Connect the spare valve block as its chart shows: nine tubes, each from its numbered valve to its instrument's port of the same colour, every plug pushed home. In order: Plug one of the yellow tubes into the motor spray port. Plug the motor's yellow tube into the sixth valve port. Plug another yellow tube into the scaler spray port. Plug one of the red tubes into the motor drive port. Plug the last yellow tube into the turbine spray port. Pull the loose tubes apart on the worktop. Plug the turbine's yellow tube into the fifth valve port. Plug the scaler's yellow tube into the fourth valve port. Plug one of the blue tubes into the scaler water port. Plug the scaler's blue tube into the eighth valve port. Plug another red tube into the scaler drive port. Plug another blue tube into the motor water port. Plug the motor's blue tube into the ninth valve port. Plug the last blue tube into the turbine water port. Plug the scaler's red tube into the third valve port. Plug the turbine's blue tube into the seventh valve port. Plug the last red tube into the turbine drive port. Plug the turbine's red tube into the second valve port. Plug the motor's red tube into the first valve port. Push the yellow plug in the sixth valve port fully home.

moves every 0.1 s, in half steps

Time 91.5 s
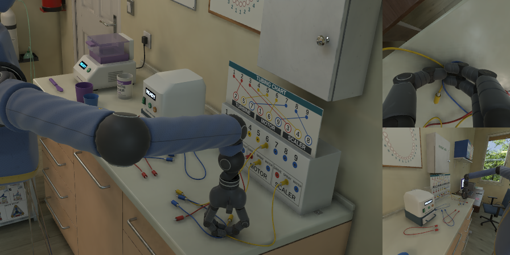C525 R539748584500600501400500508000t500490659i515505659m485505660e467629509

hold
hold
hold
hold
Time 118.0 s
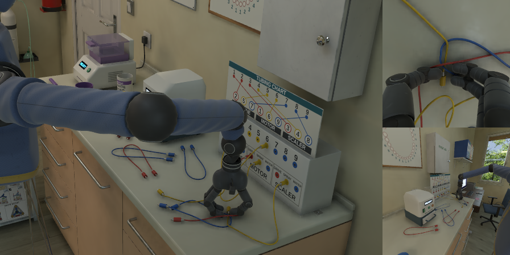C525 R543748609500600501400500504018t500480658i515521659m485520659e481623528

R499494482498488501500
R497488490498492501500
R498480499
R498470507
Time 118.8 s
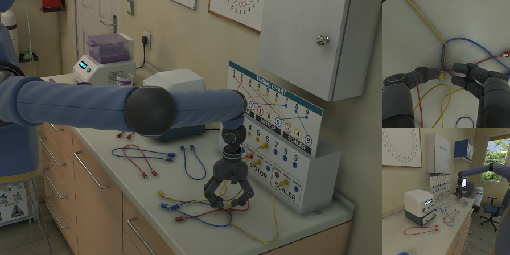C525 R543740611500600500400500499024t500476659i515522660m485522660e481620528

hold
hold
R493496506500502500500t500501500i500499500m500499500
R492498515500506500500
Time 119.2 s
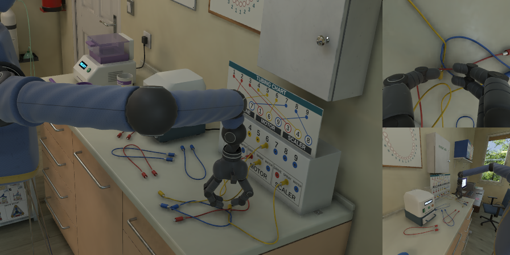C525 R542740612500600500400500500023t500476659i515522660m485522660e481620529

R487500527500510500500
R484502533500512500500t500501500
R489506528500510500500
R495512520500508500500
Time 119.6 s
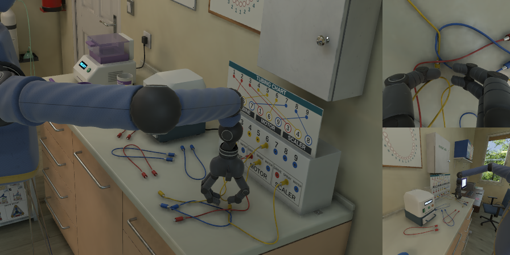C525 R540742618500600500400500508022t500477659i515521660m485521660e483620532

R502512516
R510510514
R516504514
R519498516
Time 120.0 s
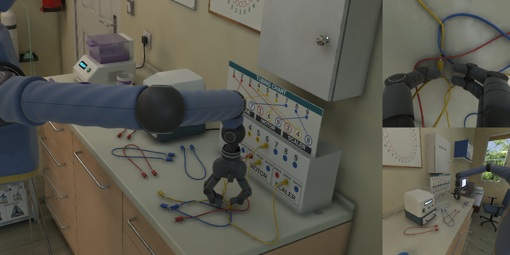C525 R543744621500600500400500510021t500477659i515521660m485521660e486622536

R517500516
R512504513
R506508507e507504511
R501510504e503502503
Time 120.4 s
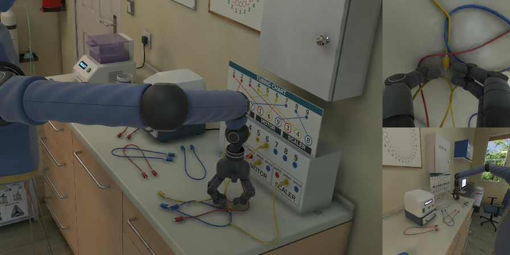C525 R546746623500600500400500510021t500477659i515521660m485521660e488622539

R498508499
R496506493
R496502486
R495498481499498498500
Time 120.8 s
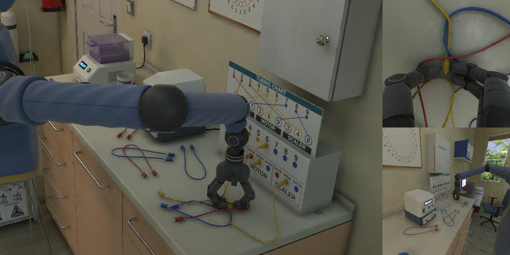C525 R546748621500600500400500509021t500477659i515521660m485521660e488623538

R496496476
R496496476
R494496479500498500500
R494498479
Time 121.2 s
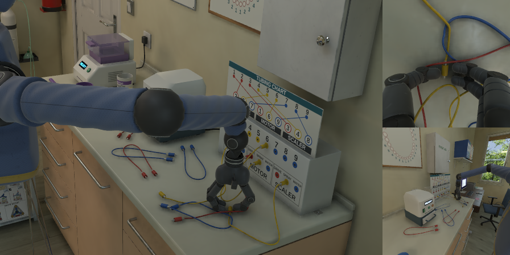C525 R545748615500600500400500508021t500477659i515521660m485521660e485623534

R495498483
R497496488
hold
hold
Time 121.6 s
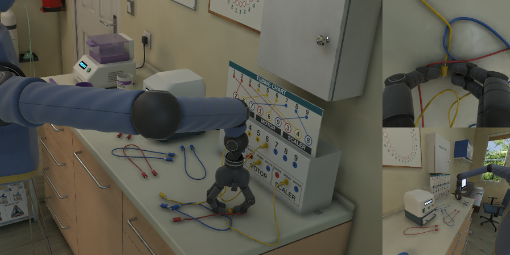C525 R545748613500600500400500508021t500477659i515521660m485521660e484624532

hold
hold
hold
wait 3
R496494501
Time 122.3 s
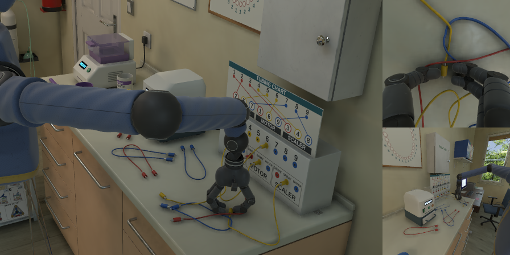C525 R545748613500600500400500508021t500477659i515521660m485521660e484624532

R498492501
R497490497
R496488493
R496492486
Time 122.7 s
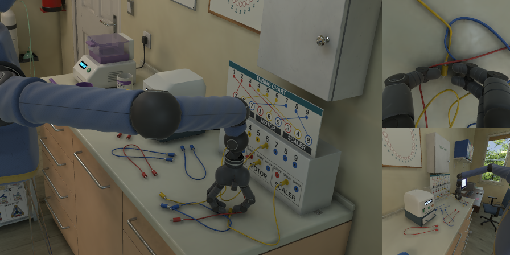C525 R545746612500600500400500508021t500477659i515521660m485521660e483623531

R496494485
R496496486
R498496492
hold
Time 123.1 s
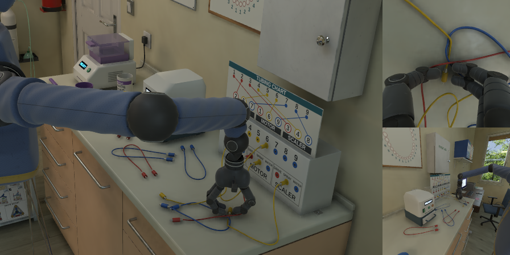C525 R545746609500600500400500508021t500477659i515521660m485521660e482624529

hold
hold
hold
hold
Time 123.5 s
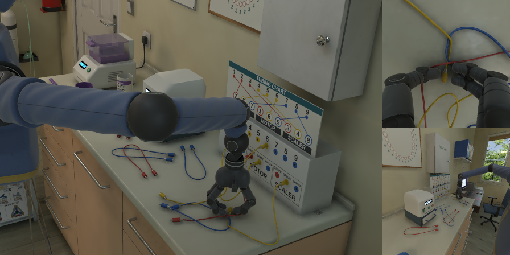C525 R545746609500600500400500508021t500477659i515521660m485521660e482623529

R498498499
R499498496
R498502494
R497504497
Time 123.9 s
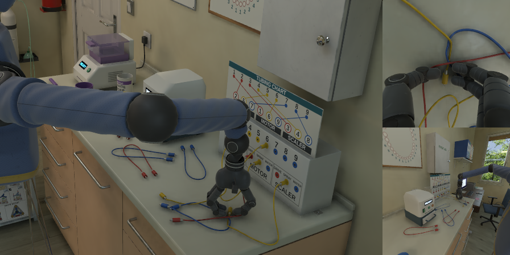C525 R545747608500600500400500508021t500478659i515521660m485521660e481624528

R498504499
hold
hold
Rt500504500i500496500m500496500
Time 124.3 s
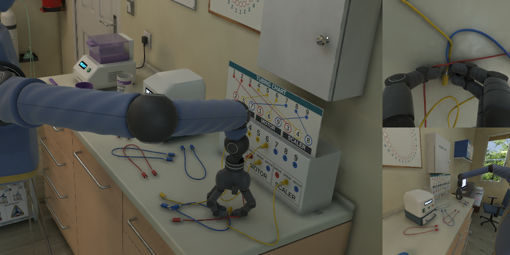C525 R545748608500600500400500508021t500478659i515521660m485521660e482624528

Ri500495500m500495500
Rt500504500i500495500
Rt500504500i500495500m500495500
Ri500495500m500495500
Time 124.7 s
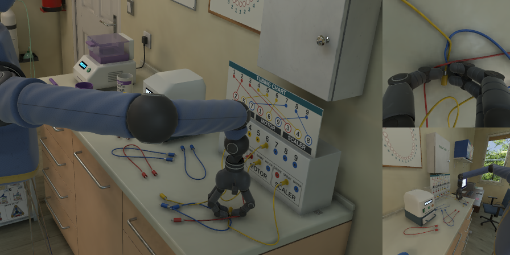C525 R545748608500600500400500508010t500483659i515515660m485515660e481624528

Rt500503500i500495500m500495500
Rt500504500i500495500m500495500
Rt500499500i500495500m500501500
Ri500494500m500501500
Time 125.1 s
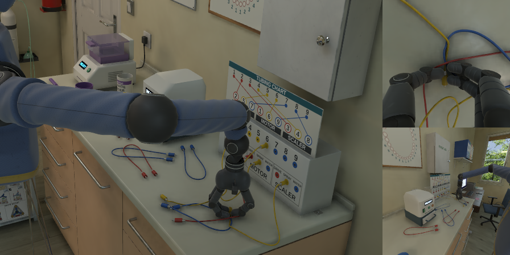C525 R545748608500600500400500508006t500484659i515510661m485513660e481624528

Ri500494499
Ri500494499
Rt500502499i500499499
Rt500505498i500498499m500497499
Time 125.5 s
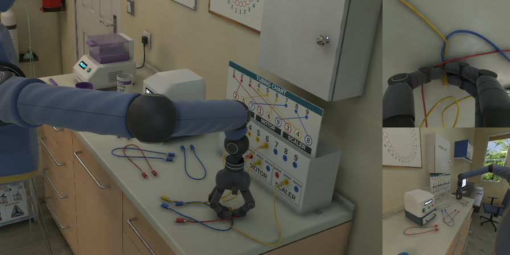C525 R545748608500600500400500508005t500483659i515506660m485513660e482624528

hold
Ri500498499
Rt500504498m500497498
Ri500497499m500496499
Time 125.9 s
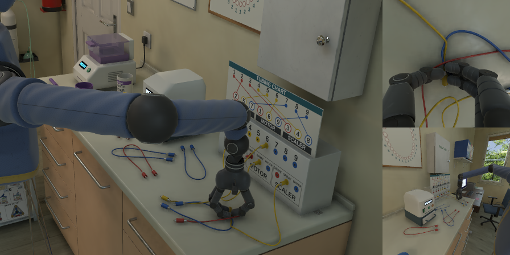C525 R545748608500600500400500508002t500485659i515506660m485512660e481624528

Rt500505497i500496498m500496498
R498492499m500496498
R497486497t500506497i500496498m500495498e498494499
R496472495t500507497e495488497
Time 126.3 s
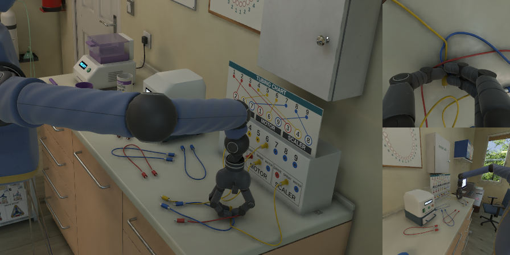C525 R545746607500600500400500508000t500485659i515504659m485512659e481623528

R496458493i500496498m500495498e492488494
R496448495t500508496i500496498m500494498e489486491
R498442499i500496498m500493497e490482492
R498444499t500508495i500496499m500492497e493480498
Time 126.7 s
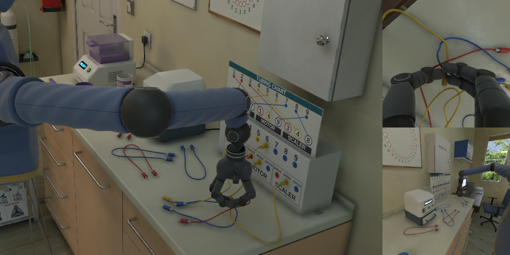C525 R545735606501600500400501508000t500487659i515502658m485512660e478619525

R498446501t500509494i500496498m500491496
R498458501
R498472501t500510494i500496498m500490496
R498486501i500495497m500490495
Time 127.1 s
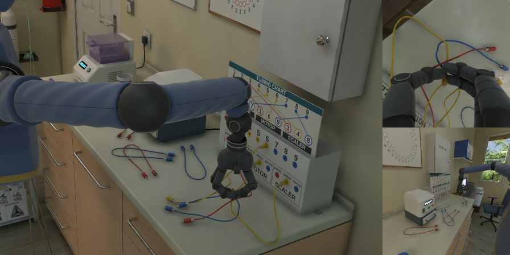C525 R545728606501600500400501508000t500487659i515501658m485512661e477616525

Rt500511493m500489495
Rt500512493i500494497
Rt500512492m500488494
Rt500513492i500493496
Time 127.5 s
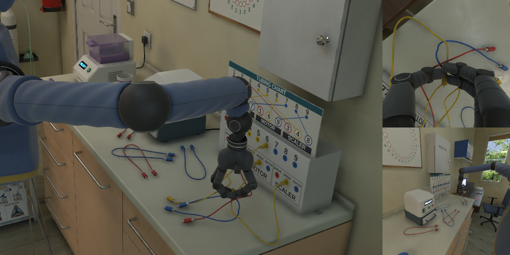C525 R545728606500600500400500508000t500487660i515501659m485512661e477616525

Rm500487494
Rt500514491
Ri500492495m500487493
hold
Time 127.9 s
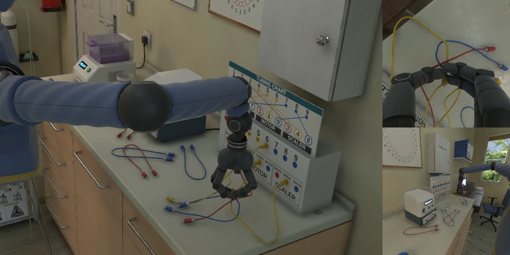C525 R545728606500600500400500508000t500487660i515501659m485512661e477616525

hold
hold
hold
hold
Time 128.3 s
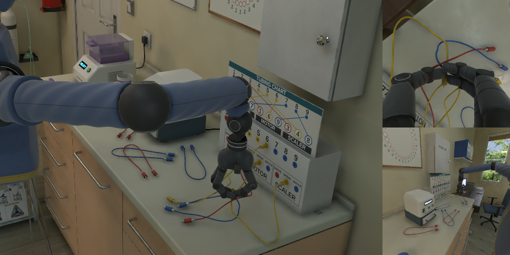C525 R545728606500600500400500508000t500487660i515501659m485512661e477616525

R495490504504502499500
R493482506508502500500
R491470507512504499500
R490458509516508498500
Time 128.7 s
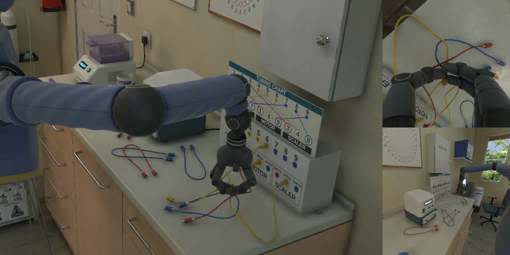C525 R544724607501600507401500511000t500487660i515501659m485512661e474617521

R488452509520510499500
R487450512524510498500
R487450512524510496500t500516489i500491494m500485492e457518450
R489450511524510496500e458516453
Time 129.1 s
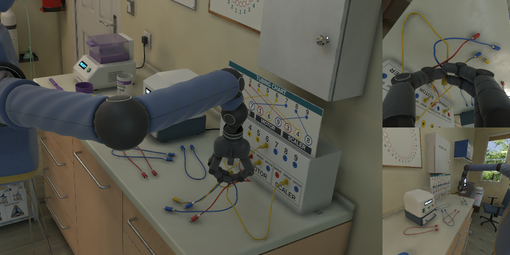C525 R542713610505597523402501518000t500487660i515501659m485512661e466620511

R487452512522510496500
R489456511520510497500
R490468509516506498500
R493478506510504499500
